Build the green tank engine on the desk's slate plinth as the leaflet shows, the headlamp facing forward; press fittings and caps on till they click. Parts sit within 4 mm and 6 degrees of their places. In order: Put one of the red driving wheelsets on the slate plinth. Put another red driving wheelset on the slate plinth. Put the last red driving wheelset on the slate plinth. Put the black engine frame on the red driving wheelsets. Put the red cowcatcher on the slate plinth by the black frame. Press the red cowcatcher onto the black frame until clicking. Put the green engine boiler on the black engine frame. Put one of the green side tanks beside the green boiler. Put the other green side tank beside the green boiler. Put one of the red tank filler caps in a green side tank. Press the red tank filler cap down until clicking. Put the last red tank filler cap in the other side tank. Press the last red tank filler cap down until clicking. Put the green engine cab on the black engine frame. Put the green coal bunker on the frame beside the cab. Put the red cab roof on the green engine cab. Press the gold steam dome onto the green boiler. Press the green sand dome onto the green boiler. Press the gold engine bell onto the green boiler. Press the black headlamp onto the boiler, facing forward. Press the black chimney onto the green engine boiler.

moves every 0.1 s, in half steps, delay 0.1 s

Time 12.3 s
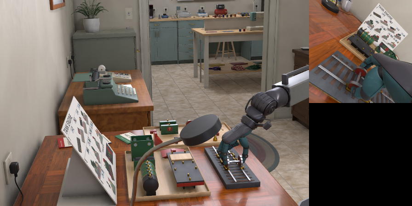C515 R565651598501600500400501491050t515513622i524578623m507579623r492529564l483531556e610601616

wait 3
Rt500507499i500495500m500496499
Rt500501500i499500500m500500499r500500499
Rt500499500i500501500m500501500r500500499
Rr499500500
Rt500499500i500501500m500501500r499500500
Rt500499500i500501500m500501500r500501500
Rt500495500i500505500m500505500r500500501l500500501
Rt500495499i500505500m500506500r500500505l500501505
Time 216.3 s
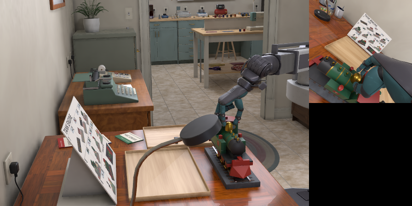C515 R563619616499600500401499489032t515524622i524570623m507570623r492529566l482531558e606573637

R476466541500520500500r499502508l500501507
R467484559502530499500t500501500
R461498569502534499500r500501503l500501502
R460504572500536500500l500500504
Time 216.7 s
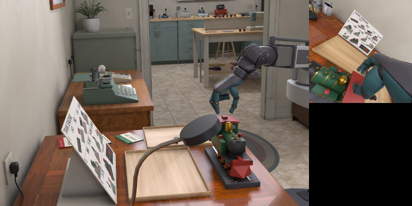C515 R560611623499600500400499500036t515521622i524573623m507573623r491530575l482532566e602566641

R458508577500538500500
R458514577502538499500
R459528574502538499500
R458546572502538499500
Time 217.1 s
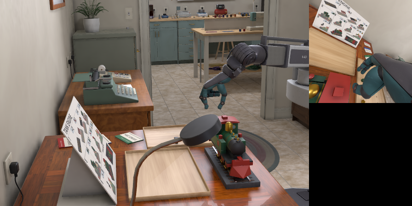C515 R550611641500600500405500530036t515522622i524573623m507573623r491531578l482532570e595567649

R462564571502536499500
R463576565502532499500
R465582564503532501500
R463582565503532501500
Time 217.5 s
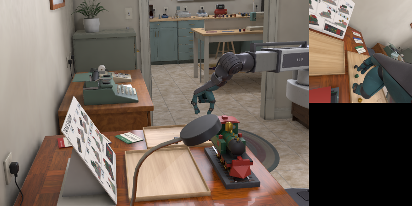C515 R542623657501600500416501554036t515522622i524573623m507573623r491531578l482532570e586576656

R464582563500532500500
R466580562500530500500
R470574555500528500500
R473566545502524499500
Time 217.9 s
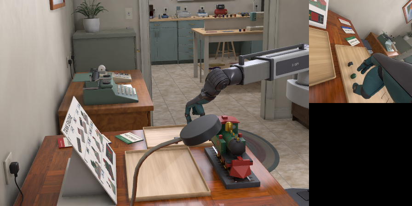C515 R535640671500600500431500572036t515522622i524573623m507573623r491531578l482532570e577591663

R481552530502516499500
R488540517503508501500
R496522506
R497510499500502500500
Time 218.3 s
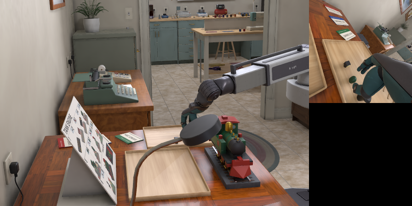C515 R531651679500600500440500580036t515522622i524573623m507573623r491531578l482532570e571600667

R498504496
hold
hold
R499504498
R499510498500498500500
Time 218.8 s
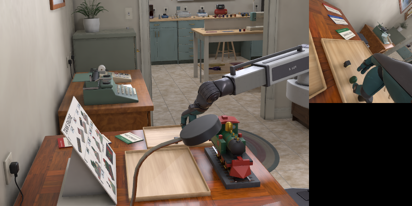C515 R531652679500600500441500581036t515522622i524573623m507573623r491531578l482532570e571601667

R499520498
R499526498
R499526498
R499524498
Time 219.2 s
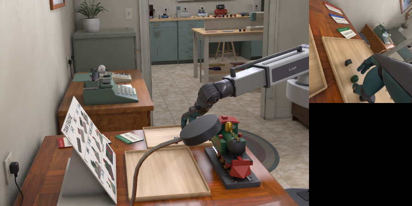C515 R531655679500600500440500580036t515522622i524573623m507573623r491531578l482532570e571603667

R499522498
R498518496
R498514496
R499510498
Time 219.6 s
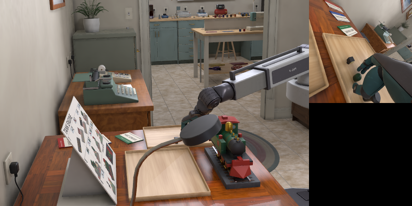C515 R531659679500600500440500580036t515522622i524573623m507573623r491531578l482532570e571606667

hold
R499504498
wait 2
Rt500503500i500494500m500496500
Rt500507500i500491500m500493500
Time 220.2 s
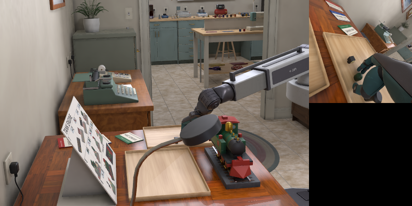C515 R531659679500600500440500580036t515522622i524573623m507573623r491531578l482532570e571607667

Rt500510500i500489499m500490500
Rt500511500m500489500
Rt500509500i500495499m500495500
Rt500498500i500501500m500495500
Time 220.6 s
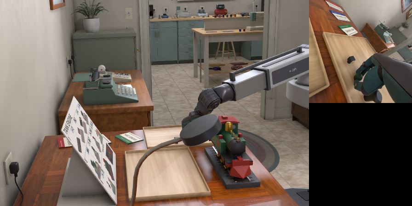C515 R531659679500600500440500580017t515531622i524562623m507563623r491531578l482532570e571607667

Rt501506497i499498499m500496498r500500499l501500500
Rt502514494i499493498m499492496r500499496l501500497
Rt502519493i499492498m499492496l502499496
Rt501514495i499494499m499494497r500499496
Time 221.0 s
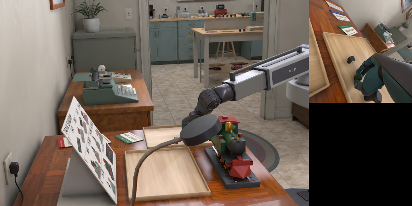C515 R531659679500600500440500580014t515532621i524562622m506561623r491531576l482532568e571607667

R499496498r500499496l502500496
R499482498t501514495i499493498m500493497r500499496l502500496
R499474498r500499496l501499496
R499472498t501514495i499492498m500492497r500499496l501499496
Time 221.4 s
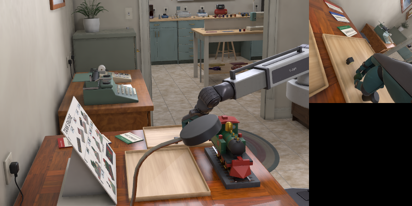C515 R531656679500600500440500580014t515533621i524562623m506561623r492529572l484531563e571605667

R499480498t501515495r500499496
Rr500499496l500500498
Rt502516494i498492498r500499496l500501498
Ri498491498m500491496r500500496
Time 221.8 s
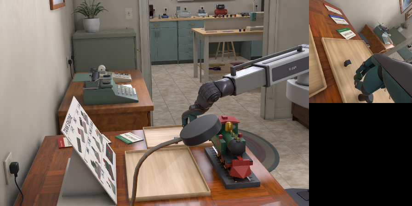C515 R532653679500600500440500580014t515533621i524562623m506561623r492528568l483530559e571601667

Rl500501499
R500494491500496500500t502517494r500500497l500500499
R505478479500492500500r500500497
R516458465500486500500t502518493
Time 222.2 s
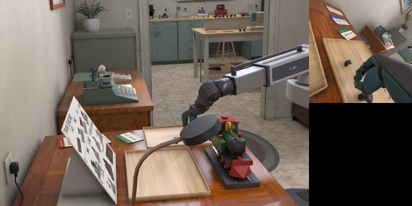C515 R532651678500600500439500579014t515532621i524561623m507561623r492528565l483531557e572601667

R524442450500480500500m499490496r500501498
R526430440500476500500t502519493i498491498
R528426435500474500500
R527424433500472500500
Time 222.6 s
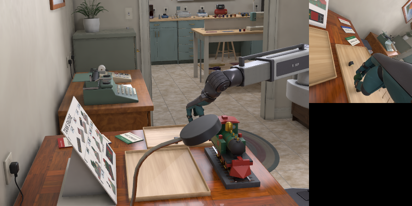C515 R537637667500600500428500569013t515532621i523561623m506561623r492529564l483531556e578590661

R527424433500472500500
R529424432500472500500
R530426431500472500500
R533436428500470500500
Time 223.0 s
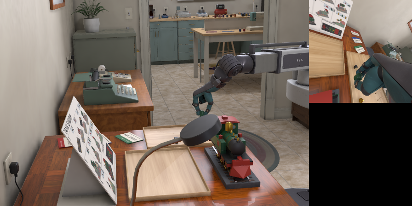C515 R542622655499600500416499555013t515532621i523561623m506561623r492529564l483531556e586576654

R536452420500466500500
R538468411500462500500
R538484410500462500500
R538496410498464501500
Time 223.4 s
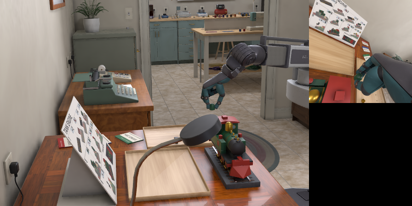C515 R551610636499600501404499529013t514532621i523561623m506561623r492529564l483531556e595566645

R540502411497464499500
R539506413499464498500
R535512418500464500500
R529524432498470501500
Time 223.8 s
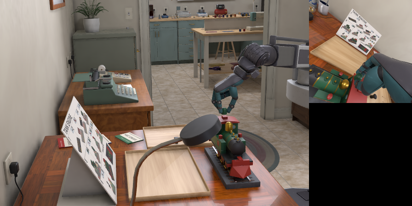C515 R560609617499600501400499503013t514532621i523561623m506561623r492529564l483531556e602565635

R521540449497480499500
R512548470499488498500
R504546485
R500534496
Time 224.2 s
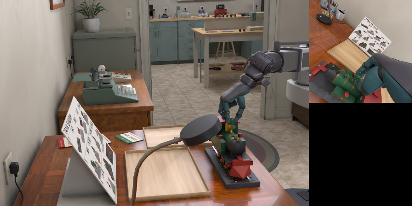C515 R564617608499600501401499489013t514532621i523561623m506561623r492529564l483531556e606571630

R499516498498500501500
hold
hold
hold
R496508497
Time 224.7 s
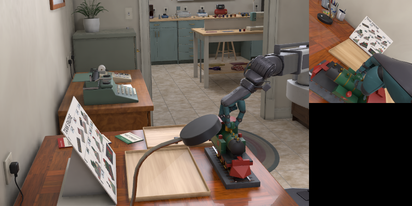C515 R564619608498600500401498489013t514532621i523561623m506561623r492529564l483531556e606574630

R495512498
R497514499
R499512498
R499512498
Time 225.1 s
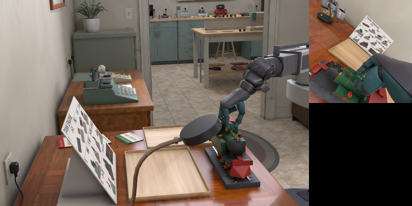C515 R564621608498600500401498489013t514532621i523561623m506561623r492529564l483531556e606575630

R499512498
R499512498
R498510496
hold
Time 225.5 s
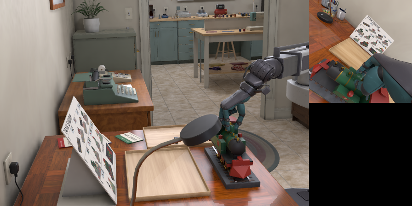C515 R564623608498600500401498489013t515532621i523561623m506561623r492529564l483531556e606577631

hold
hold
R497508499t503528488i498486496m500487494
R497512499t503530486i498484495m499485493
R499514498t504532484i498482494m499483492
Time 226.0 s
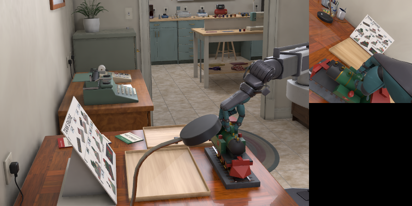C515 R564624608498600500401498489013t514532622i523560622m507560623r492529564l483531556e606577631

R499514498
R499516498
R498520496501500497500
R498522496
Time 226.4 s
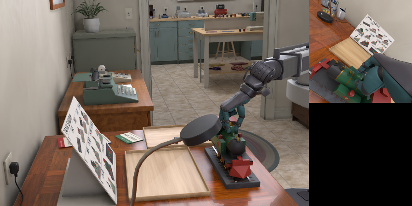C515 R564624608498600499401498489012t514533621i525560622m506560623r492529564l483531556e606578631

R498524496t504530486i496484495m499484493
Rt505531485i496485495m499484492
hold
Rt505530486m498484493
hold
Rt505532485
R499516498
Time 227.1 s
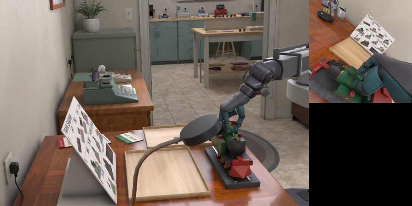C515 R564625608499600499401499489012t514532621i524559622m506560623r492529564l483531556e605579630

R499512498
R499506498
R499502498
hold
Rt505531485i497486495
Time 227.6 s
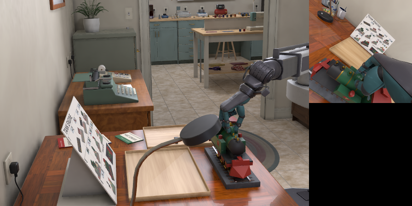C515 R564624608499600500401499489012t513532622i524559622m506560623r492529564l483531556e605578630

Rt505530486
Rt505529487i498486496m499485493
Rt504523491i498489497m499488495
Rt501508497i499496499m500496498
